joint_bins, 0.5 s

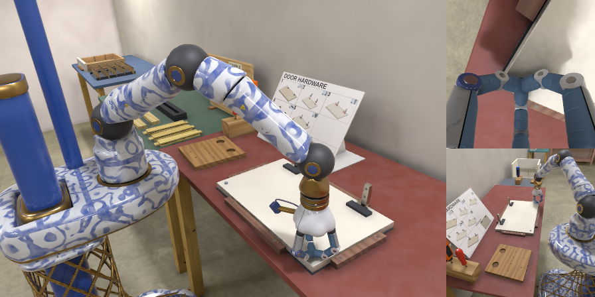R joints 65 55 9 76 -10 49 -54, 353 -483 25, 1 -1 -100, 100 2 1, 0, tips 0 -5 130, 6 4 130, -5 4 130. Torso joints 586. Base. Camera -91 -928 610, 42 80 -43, 87 -49 -8

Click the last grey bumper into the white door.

129 117 129 133 129 133 128 0 128 107 140 149 140 146 107 140 146 128 128 128 128
